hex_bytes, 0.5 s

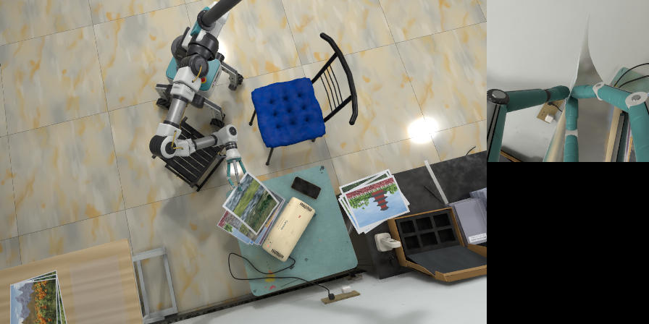R -36 1632 215, 21 0 -98, 0 100 0, 3, tips 0 -4 198, 6 8 200, -5 9 199. Base. Camera 1866, -1 98 21, 100 1 0

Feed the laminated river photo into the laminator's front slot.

7FC805803800800800FFF80080080080080080080080080073F8087FF
